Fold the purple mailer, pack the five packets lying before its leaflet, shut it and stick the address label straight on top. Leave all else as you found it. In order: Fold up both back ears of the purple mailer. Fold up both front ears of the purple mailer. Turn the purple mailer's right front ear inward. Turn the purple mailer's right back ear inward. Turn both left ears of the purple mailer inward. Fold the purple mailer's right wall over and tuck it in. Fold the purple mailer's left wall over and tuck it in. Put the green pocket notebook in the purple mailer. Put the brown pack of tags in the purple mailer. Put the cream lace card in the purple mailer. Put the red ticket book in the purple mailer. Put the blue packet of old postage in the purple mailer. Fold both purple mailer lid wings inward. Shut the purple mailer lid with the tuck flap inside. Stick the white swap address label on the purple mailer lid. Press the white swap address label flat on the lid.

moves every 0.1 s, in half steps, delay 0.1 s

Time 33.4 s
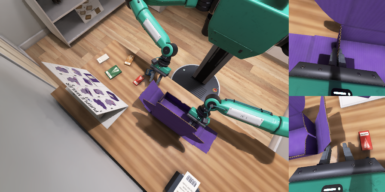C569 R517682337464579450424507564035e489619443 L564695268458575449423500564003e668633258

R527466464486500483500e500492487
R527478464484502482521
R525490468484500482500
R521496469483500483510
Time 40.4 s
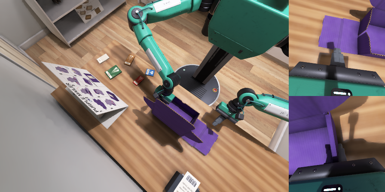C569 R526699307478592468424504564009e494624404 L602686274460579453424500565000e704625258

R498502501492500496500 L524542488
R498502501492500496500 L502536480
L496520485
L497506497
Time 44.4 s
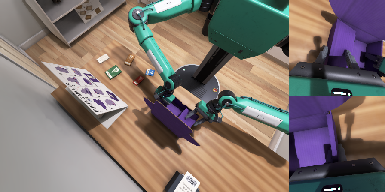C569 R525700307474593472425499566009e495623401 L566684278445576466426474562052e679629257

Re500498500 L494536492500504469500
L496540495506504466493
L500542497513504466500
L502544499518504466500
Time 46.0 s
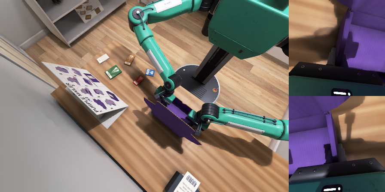C569 R526700307475593471424500565009e495622401 L569699273486598484424499565009e664627258

hold
hold
hold
L497506500489498509508e500500500
L496510498480498517500
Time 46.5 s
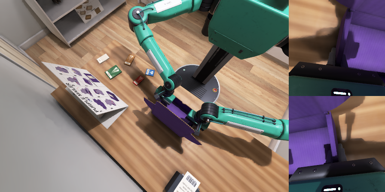C569 R526700307475592471424500565009e495622401 L569699273486598483424500565009e664627258

L497516500477500519500
L497520503480500517500
L500520506488500510500
hold
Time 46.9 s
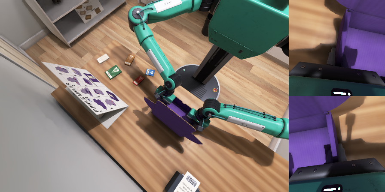C569 R526699307474592470424500565009e495622401 L568699272475593471424500565010e666627258

hold
R500494500497500503523 L500502503494500505522
R500478500497502503500 L499478498494502505500
R502438499 L497440497e509468495
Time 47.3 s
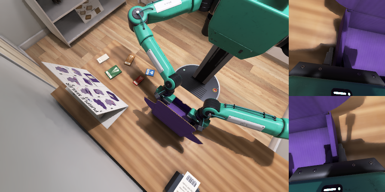C569 R526699306474592470424500565021e495622401 L568699272475593472424500565031e666627258

R500402503498502501540 L502406499e509452495
R487394516500502500540 L512396498498502501500
R468410530503502497540 L523404493500508497513
R444450548508504494538 L546426480505516493500
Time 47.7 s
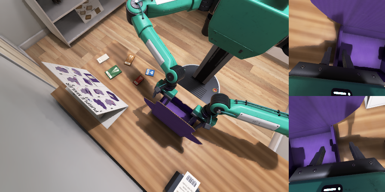C569 R524680308474592470425500566082e494613404 L569680272473592470425500567042e669619257

R426486561508506491500 L569448470509522489500
R416508568509508489500 L582466464511526488500e592476498
R416512571509508489500e487506577 L590476463511530485500e591482502
R416512571509508489500 L591482462511530485500e586492506
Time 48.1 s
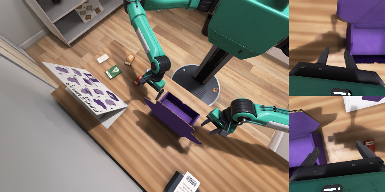C569 R508677321479595477428501569110e490611420 L584670265476595480438501578045e685612256

R416512571509506492500 L585484464511528488500e573494509
R416518571511506491500 L554492480506516492500
R416516571509506489500 L519494494
R413514571508508491500 L501498502500500497500
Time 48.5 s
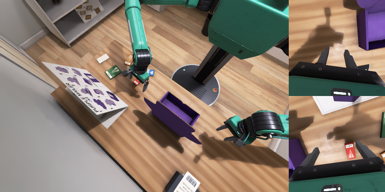C569 R489680336485598484431501572110e488612436 L598668259481598490451500587045e701611257

R416514571509508492500
R418514570511506491500
R418514570511506491500
R418514570509508492500e503502521
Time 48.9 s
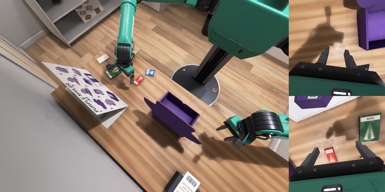C569 R471684351492599492435501576110e489614447 L598668259482598490451500587045e700611257

R418514570508508491500e502502514
R418512570508506491500e501504507
R422512566509506492500
R453506540
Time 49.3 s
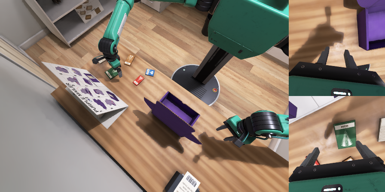C569 R455687364498600497438501579110e489615452 L598668259482598490451500587045e700611257

R485500513
hold
R503496500
hold
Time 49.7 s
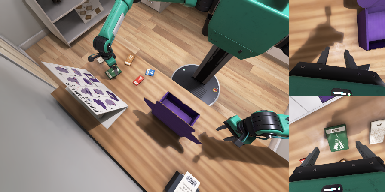C569 R448688369500600500439500580110e490616452 L598668259482598490451500587045e700611257

hold
R500530503502496499500
R498560504502494499500
R500562503500494500500
R501542502
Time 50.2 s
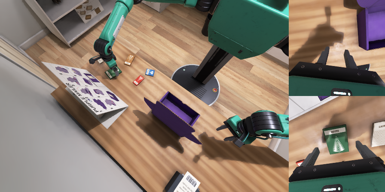C569 R448694369500600500438500578110e489618451 L598668259482598490451500587045e700611257

R501524502
R503514500
R503506500
hold
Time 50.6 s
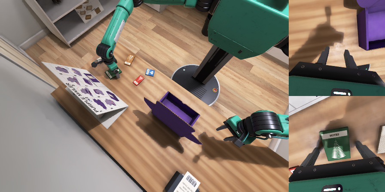C569 R448701369500600500437500577110e489621450 L598668259482598490451500587045e700611257

hold
R503496500500500500460
R503496500500500500460
R503498500500500500460
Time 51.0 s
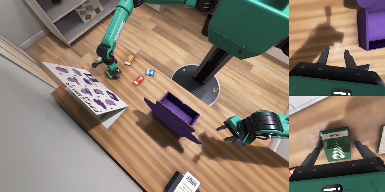C569 R448702369500600500437500577100e489621450 L598668259482598490451500587045e700611257

R501498502500500500479
hold
hold
R503498500500500500494
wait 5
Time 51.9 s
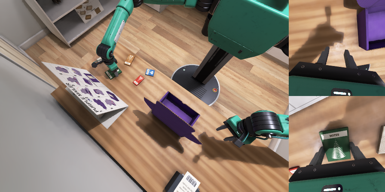C569 R448702369500600500437500577073e489621450 L598668259482598490451500587045e700611257

hold
R504486502
R506470500
R510438494
R523416483
R550428463500498500500e498472486 L503498500
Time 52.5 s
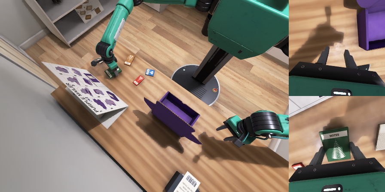C569 R449695369500600500437500577073e489619451 L598668259482598490451500587045e700611257

R573454443500496500500e497478469
R583472434500496500500
R588480433500496500500
R588478433500496500500
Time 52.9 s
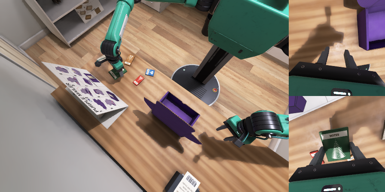C569 R462684358500600500435500576073e489614447 L598668259482598490451500587045e700611257

R588480433500496500500
R588480433499494498500e499490440
R588480433e501490436
R586480435500496500500e504486431
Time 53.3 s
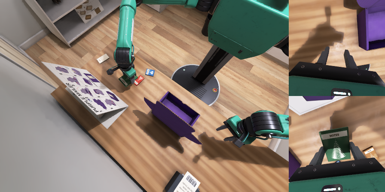C569 R481680344500600500432500574073e488612437 L598668259482598490451500587045e700611257

R586480435500496500500
R585480433500496500500
R586480435500494500500
R586480435
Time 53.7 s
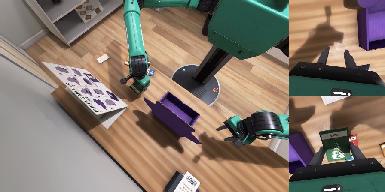C569 R499676329500600500430500572073e490610422 L598668259482598490451500587045e700611257

R586482435499496498500
R586484432499496498500
R585488433498496501500e530492414
R585494433498494501500e536492412
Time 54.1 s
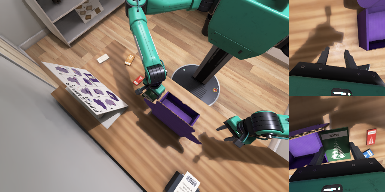C569 R518673315500600500428500569073e494609405 L598668259482598490451500587045e700611257

R586496435
R586500435500496500500
R583504434500496500500
R573526443499496498500
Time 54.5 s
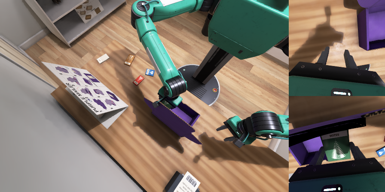C569 R536673300500600501426499567073e502607387 L598668259482598490451500587045e700611257

R556550458497496500500
R530572477
R512582492
R501584502
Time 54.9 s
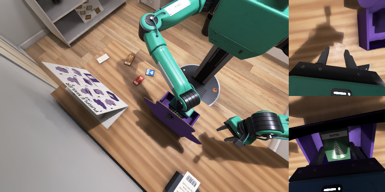C569 R549683290500600500424500565073e510613375 L598668259482598490451500587045e700611257

R498580504
R498558504
R500530503500500500518
R500508503
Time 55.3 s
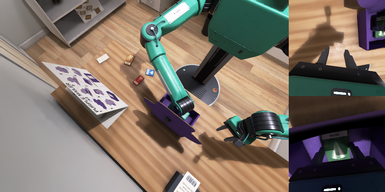C569 R549699290500600500424500565073e511623374 L598668259482598490451500587045e700611257

hold
hold
hold
hold
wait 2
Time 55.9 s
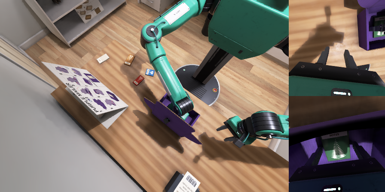C569 R549701290500600500424500565091e511623374 L598668259482598490451500587045e700611257

R498498504
hold
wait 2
R500454503e497472503
R498408504
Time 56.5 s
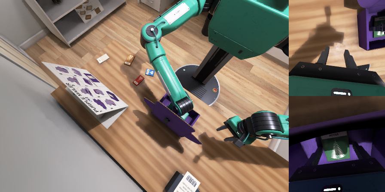C569 R549701290500600500424500565091e511623374 L598668259482598490451500587045e700611257

R496388508
R491398521
R474420543
R456446569500498500500
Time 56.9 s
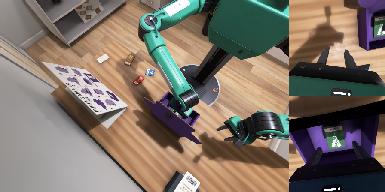C569 R548680292500600500424500565091e508612377 L598668259482598490451500587045e700611257

R445472586
R442488592500498500494
R441496595502496499500
R442500592e463494595
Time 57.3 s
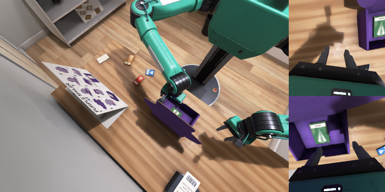C569 R537673308499600499423500564085e498608394 L598668259482598490451500587045e700611257

R441504592
R441508592500498500500
R440512590
R440516590502498499500
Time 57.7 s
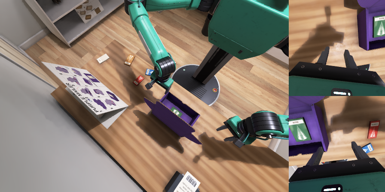C569 R524674327500600499422500562085e491607416 L598668259482598490451500587045e700611257

R440518590503496500500
R442516589
R442516589500498500500e501508591
R442518589500498500500e505506593
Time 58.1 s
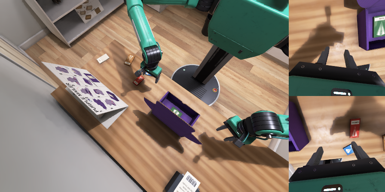C569 R512677344500600500421500561085e489611437 L598668259482598490451500587045e700611257

R440516587500498500500
R443516588500498500500
R442518589500498500500
R442518589501498502500
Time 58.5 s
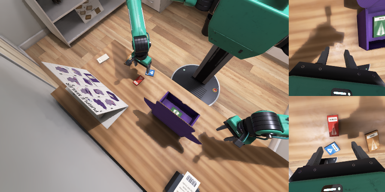C569 R497681365500600499420500559085e491613458 L598668259482598490451500587045e700611257

R442516589501498502500
R442516586500498500500
R440516587500498500500
R447516582
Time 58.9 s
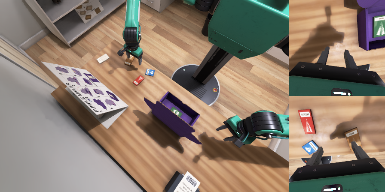C569 R486685382500600499419500558085e496615476 L598668259482598490451500587045e700611257

R467508551501498502500
R490502519
R500498500
hold
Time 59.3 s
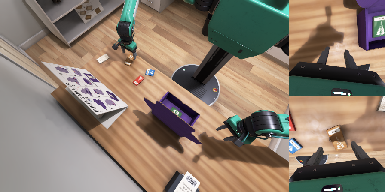C569 R476688395500600500418500557085e501617485 L598667259482598490451500587045e700611257

hold
hold
R504496499
hold
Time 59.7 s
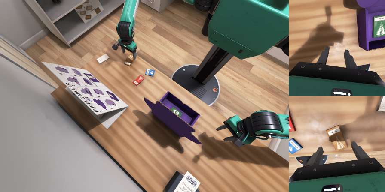C569 R476688395500600500418500557085e501617485 L598668259482598490451500587045e700611257

hold
R503498500
hold
R503498500
R504516499500496500500
R506546498500488500500
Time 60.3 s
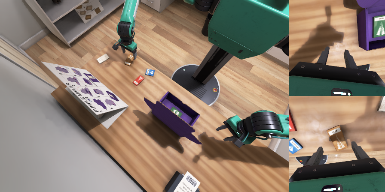C569 R476688395500600500418500557085e500617485 L598668259482598490451500587045e700611257

R504560499500486500500e490504482
R503550500e490500485
R503532500
R504520502
